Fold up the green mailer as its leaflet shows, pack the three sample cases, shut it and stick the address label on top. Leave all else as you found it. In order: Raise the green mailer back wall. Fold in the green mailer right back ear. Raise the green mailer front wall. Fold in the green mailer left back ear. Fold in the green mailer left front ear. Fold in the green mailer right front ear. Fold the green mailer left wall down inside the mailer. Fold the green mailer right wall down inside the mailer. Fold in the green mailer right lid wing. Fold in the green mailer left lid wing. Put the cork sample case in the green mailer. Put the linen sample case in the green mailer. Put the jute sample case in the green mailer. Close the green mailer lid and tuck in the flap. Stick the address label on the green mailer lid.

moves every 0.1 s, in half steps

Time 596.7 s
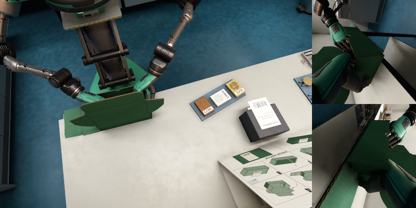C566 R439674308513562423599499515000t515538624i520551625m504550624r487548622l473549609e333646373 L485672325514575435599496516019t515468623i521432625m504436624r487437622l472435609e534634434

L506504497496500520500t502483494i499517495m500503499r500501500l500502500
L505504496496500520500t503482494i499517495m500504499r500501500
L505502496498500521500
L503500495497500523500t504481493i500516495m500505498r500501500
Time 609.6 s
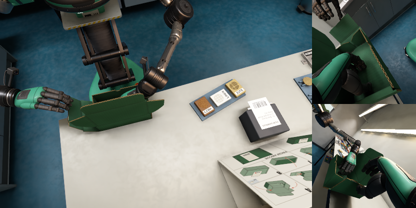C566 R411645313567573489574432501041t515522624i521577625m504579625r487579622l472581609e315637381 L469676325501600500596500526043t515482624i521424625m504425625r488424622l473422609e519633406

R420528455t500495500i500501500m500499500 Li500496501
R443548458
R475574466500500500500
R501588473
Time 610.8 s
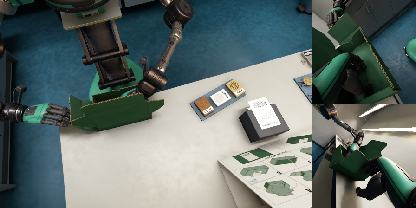C566 R412661307569571487572431504048t515516624i521578625m504578625r487579622l472581609e321645381 L469676324501600500596499526043t515482624i521424625m504425625r488424622l473422609e519633406

R566496513496498498500 Lm499499501
R564496512496496500500
R566496513496494500500 Li500497502
R566498513496494503500i500499500l500499500
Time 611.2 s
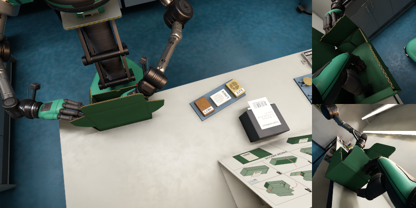C566 R426660310570570487572431508047t515516624i521578625m504578625r487579622l472581609e327647379 L469676324501600500596499526042t515482624i521424625m504425625r488424622l473422609e519633406

R564500512493492512500
R561502510490490522500i501501500e522478459
R545506506488494530500
R529510502485498533500t500503500i501499500m500497500r500497500l501498500
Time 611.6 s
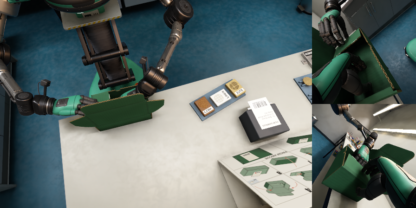C566 R436661312558580485582445516047t515516624i521578625m504578625r487579622l472580609e331644371 L469676324501600500596499526043t515482624i521424626m504424625r488424622l473422609e519633406

R516512500483500536500t500506500i500496500m500498500 Lm500499500
R510512498483500536500t501516498i500491499m500496499
R506514497481502535500r500495499l500495500
R505516498479502532500t500497500i500501500m500500501r500500499l500499500
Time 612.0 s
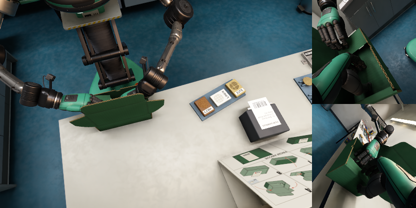C566 R437663312535590473593470522034t516524624i521573625m504574624r487574622l473576609e332637366 L469676324501600500596499526043t515482624i521425626m504424625r488424622l473422609e519633406

R507516499477502531500t499493501m500501501r500501500
R505520498476502532500t499496501i500502501m500498501r500499500l500499500 Lm501500500
R504522497472500531500t500505500i500497500m500499500r500494500l500495500 Li500496501
R501524498471498528500t501509499i500494500m500499500 Lm500501500
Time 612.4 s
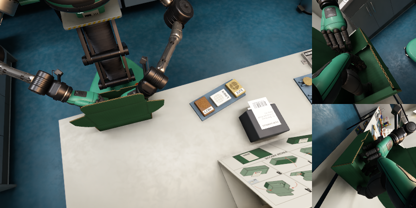C566 R437666312515588456597495525037t515522624i521575625m504574626r487571621l473573609e334634362 L469676325501600500596500526043t515482624i521424626m504424625r488424622l473422609e519633406

R497526496471496525500t501508498m500499499r500496500l500496500
R498526495471494521500t500505499i500495499m500498499r500497500l500497500
R497524496472492514500m500498499 Li500497500
R496522495474492511500t500502500
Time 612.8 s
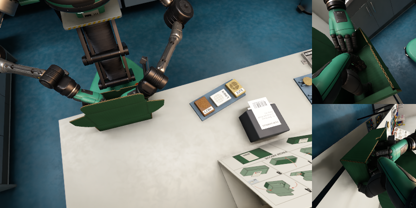C566 R437671311506579439595514528028t516529623i521571625m504572624r487568621l473570609e335634362 L469676325501600500596500526043t515482624i521424625m504424625r488424622l473422609e519633406

R496516495483494507500t500503500i500497500m500498500r500499500l500499500
R497510494492498502500t500504499i500496500l500499500
R495508493496500503500t500505499i500494500m500498500r500499500
Rt500506499i500492499m500498500r500499500l500498500
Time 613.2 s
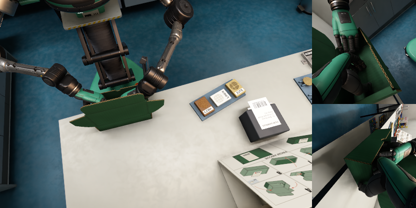C566 R436671311506574434594518528025t516531623i520573625m504570624r487567621l472569609e334635363 L469676325501600499596499526043t515482624i521424625m504424625r488424622l473422609e519633406

R495508493499500502500t500506499i500491499m500498500r500499500
Rt501507498i500490498m500498500 Li500498501
R495506493501500494500t501509497i500489498m500497499r500498500l500498500 Lm500499500
R493504492505500487500t501510497
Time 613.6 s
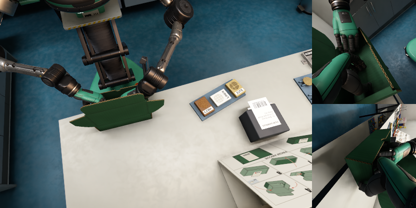C566 R436671311507574433594516528022t516532623i520571625m504567624r487566621l472567609e333635364 L469676325501600499596500526043t515482624i521424625m504424625r488424622l473422609e519633406

R493504492508500481500t501511497i500488498m500498500 Li500498502m501499501
R495504493507500479500t501511497i500487497m500497500
R495502493506500480500t502512497i500485497r500499500
R497502494506500480500t503513496i500484496m501495498l500499500
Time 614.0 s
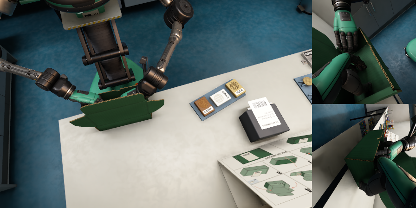C566 R435671311518575436596502529019t514534622i521571625m504567625r487564621l472566609e328635367 L469676325501600499596500526043t515482624i521424626m505424626r488424622l473422609e519633406

R497502494507502479500t503514495i500484496m501494498r500498500
R497500494507502479500t503515495i500484496l500498500 Lm499500500
R497500494507500479500t504516494m500494498 Li500497500
R498500495506500480500t504517494i499486496m500494498r500497499
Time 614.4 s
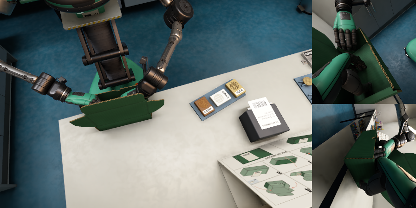C566 R435671311529574439595486529013t515537622i522565625m505564624r487563621l472564609e325635369 L469676324500600500596500526043t515482624i521425626m504424626r488424622l473422609e519633406

R500500496504500488500t504518494i499487496m500494498r501496499l500499500
Rt504518493m500494498l500499500
R504500497501500498500t505519492i499489496m500494498r501495499l500498500
Rt505520491i499489496m500494498
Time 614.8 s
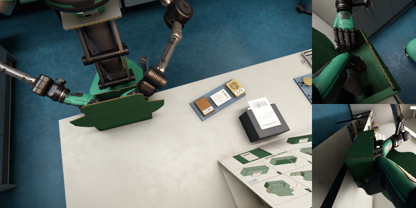C566 R434671310533573440594481528006t515539622i521559623m504561623r488561621l472564609e324635370 L469676324501600500597499526042t515482624i521425625m504424625r488424622l473422609e519633406

Rt505522491r500495498l501497499
Rt505522491i500492498r500495498l501496499 Li500496501
Rt504518493i500494498m500497499r500496499l500497499
R505500498500500500500t501506498i500498499m500499500r500499500l500499500
R508500498t500499500i500501500m500501500r500501500l500501500
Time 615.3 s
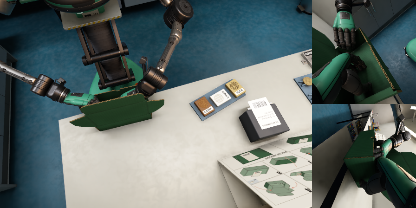C566 R434671310532573440594482529006t515538622i521558623m504560623r488561621l472564609e324635370 L469676324501600500596499526043t515482624i521425625m504424625r488424622l473422609e519633406

R510500498501500503500t500499500i500501500r500502500l500502500
Rt500499499i500502500m500503500r500503500l500503500
R507502499501500503500t500500499i500503500m500503500r500503500l500503500
R507502499501500503500t500500499r500503500l500503500 Li500496501
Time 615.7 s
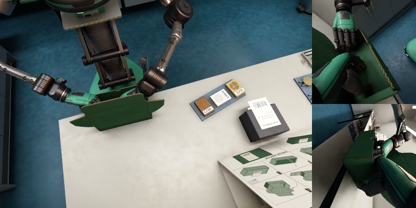C566 R435671311531574440594483529014t515533623i521561623m504563623r488564621l473567609e325636370 L469676324501600499596499526043t515482624i521425625m504424625r488424622l473422609e519633406

R508502498501500503500t500501499i500501500
R506502497501500503500
R505502498500500504500t500504499i500499500
R507502499499500506500
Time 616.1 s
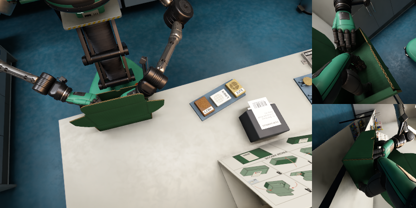C566 R436671311529574440595486528016t515532622i521561623m504563623r488566621l473568609e326636369 L469676324501600499596499526043t515482624i521425625m504424625r488424622l473422609e519633406

R507504499495500518500t500505499 Li500495501
R510506498491500529500t501506499e526492477
R508506498489500537500e533492472
R508506498489500537500t501496502i500503502m500501502r500498500l500497500 Lm500501500
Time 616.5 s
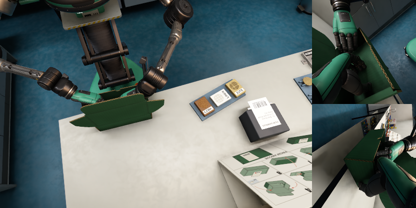C566 R436672311513575435595508529015t515532623i521561624m504563623r488566621l473568609e330635365 L469676324501600499596499526043t515482624i521425625m504424625r488424622l473422609e519633406

R505506498492500528500t500495502i500501502m500499502r500496500l500495500
R502504496496500516500t500495501i500499501m500498501
Rt500504500i500499500m499500500
R496500495t501516496i500494498m500498499r500496500l500496500
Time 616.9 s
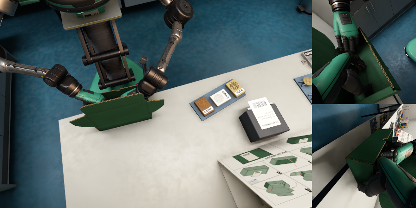C566 R436672311506574433594518528017t515530624i521561625m504563625r488562621l473563609e334634363 L469676324501600500596499526043t515482624i521424625m504424625r488424622l473422609e519633406

R496500495t500502500i500498500m500498500r500498500l500498500
R498500495501500498500i500497501m500496501r500495500l500495500
R500500496502500492500i500503501m500496501r500495500l500495500
R497500496504500484500m500495500l500495500
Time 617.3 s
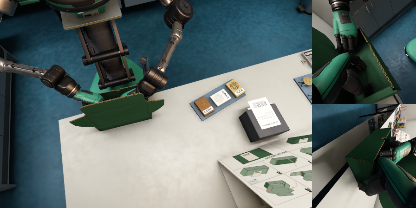C566 R435672311509574434595514528014t515531624i521560626m504558626r488556622l473557609e333634363 L469676325501600500596500526043t515482624i521424625m504424625r488424622l473422609e519633406

R496500498506500480500m500494499r500495500l500495500
R497502496506500480500m500494500r500496500
R498500495506500480500t501510497i500494498m500497498r500499499l500499500
R497500494506500480500t503526491i500485495m501494496r500497498l500501500
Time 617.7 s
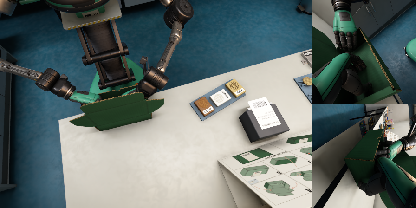C566 R435671311520575437596499529008t515534623i521558624m504555626r488554622l473554609e328635366 L469676325501600500596500526043t515482624i521424625m504424625r488424622l473422609e519633406

R497500494506500480500t505537482i499479492m501490494r501495497
R497500496506500480500t505535481i499483492m501489494r501493497l500499499 Li500497502
R497500496506500480500t505536481i499483492m500487494l501496498
R497500496506500480500
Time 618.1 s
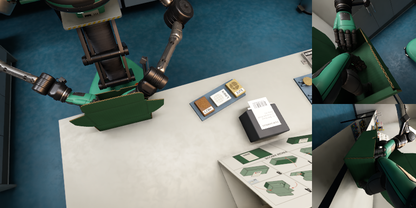C566 R435671311530574440594485529003t515536623i525554624m504555625r488556622l473558610e325635369 L469676324500600500596500526042t515482624i521424626m504425625r488424622l473422609e519633406

R499500497505502487500
Rt505537480i493485493r501491496 Lm500499500
Li500496500
hold
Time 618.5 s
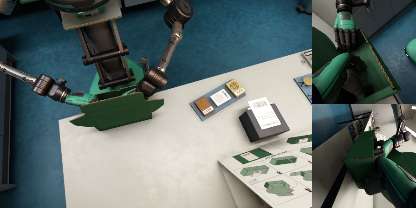C566 R435671311532574441594482529003t514536623i519554624m502555626r487556622l472559610e324635370 L469676324500600500596500526043t515482624i521424626m504424625r488424622l473422609e519633406

R500500496499502497500
R500502496497502505500
R500504496494502515500 Li500497501
R500506496492502519500
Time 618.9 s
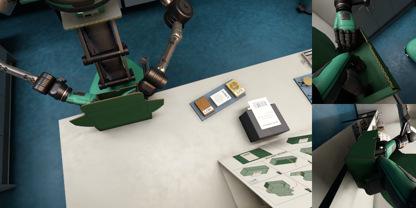C566 R435672311526574438595491530003t514536623i518554624m502555626r487555622l472556609e325635369 L469676325501600500596500526043t515482624i521424626m504424625r488424622l473422609e519633406

R500510496491502518500
R500512496491502516500
R500516496493502512500
R498518495496502507500 Li500498500
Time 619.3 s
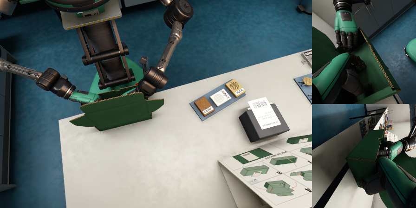C566 R435672311519572434596502529003t515537623i518555624m502554625r487554621l473553608e328635367 L469676325501600499596500526043t515482624i521424626m504424625r488424622l473422609e519633406

R498522495t506536480i502483492l500499500
R498526495501500503500
R497532496501500503500
R497536496i496482491m502489494r501495498
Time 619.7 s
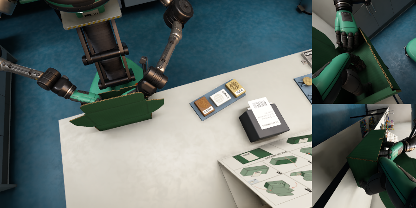C566 R435672311519571432596503529003t515537623i525555624m502554625r488553621l472553608e328636367 L469676325501600499596499527043t515482624i521424625m504424625r488424622l473422609e519633406

R497538496504502502500 Li501498501
R497538496
hold
R499532493 Li501498502
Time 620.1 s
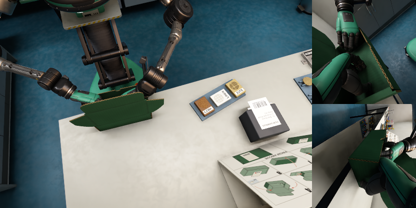C566 R435673311518571432596503529003t511537622i517555624m502554625r488554621l472553609e328636368 L469676325501600499596499527043t515482624i521424625m504424625r488424622l473422609e519633406

Lm500500501
R499530493 L504524500i501499502
R499522493502500501500 L504520500
R499512493504500500500 L505514498
R499504488505500498500 L506512494i502498500m500500499
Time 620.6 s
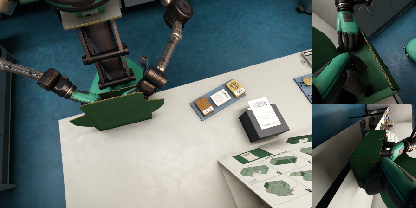C566 R435673311519572433596502529003t512537623i517555624m502554625r488554621l472553609e328636367 L470675325501600500596499527043t515482624i521424627m504424626r488424622l473422609e519633406

R500498484505500496500 L505510487503498495500
R502496476 L507510479503496495500
R505494469501498498500 L507508474502496496500e489488483
R507494465501496498500 L507508474500496496500i499502499
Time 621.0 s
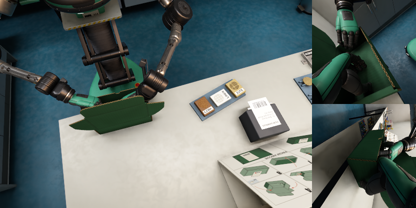C566 R435672307520573435595501530003t512537623i517555624m502555625r488554622l473554609e329635366 L470675321502600501596498529044t515482624i523422626m504424625r488424622l473422609e517631403

R507494461499496497500 L507508474500496496500
R507498461498496499500 L506510476501496498500
R506496463500496500500 L505508478501496498500i499503500
R504498475501498498500 L505508487i499504500
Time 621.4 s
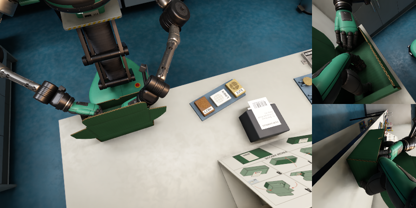C566 R437672299523573436594501534003t512537623i517555624m502555625r488554622l473554609e333634363 L471676315502600501595498532044t515482624i521421625m504424625r488424622l473422609e514630399

Li500505500
R498498499
Li500506500
Rt505528488i503485494m502491496r500495498l499499500 L503510504i500505500
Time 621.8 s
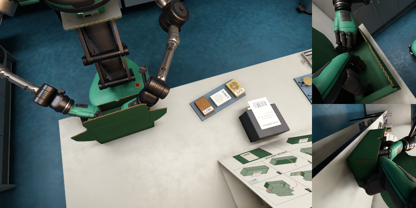C566 R437672298523573436594500535003t512537623i517555624m502555625r488554622l473554609e334634362 L471675314502600501595498532043t515482624i521423625m504424625r488424622l473422609e513629399

R499498497t502510497i501495499m501497499r500498499 L502518501501498498500
R499498497500500500500t500499500i499500500m500501500r500501500l500501500 L502526501501496498500i501504500
R499498497500498500500i499501499 L503526504
R499500497t499499499i499501499m499501499r500502500l500502500 L506526506503498495500i500501501m500500501
